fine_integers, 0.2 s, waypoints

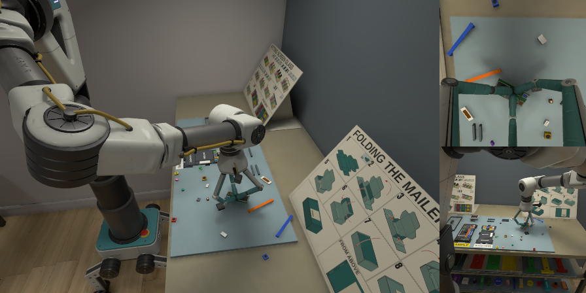R 517 -309 17, 7 -7 -99, -88 46 -10, 6, tips 0 -8 166, 9 5 167, -9 5 167. Base. Camera 430 -807 633, 7 79 -61, 99 -11 -4
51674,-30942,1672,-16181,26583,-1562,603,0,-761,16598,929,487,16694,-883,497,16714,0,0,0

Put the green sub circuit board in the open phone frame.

48882,-26007,1767,-21535,22799,-1270,0,0,-164,16297,78,82,16245,-34,38,16220,2,20,0
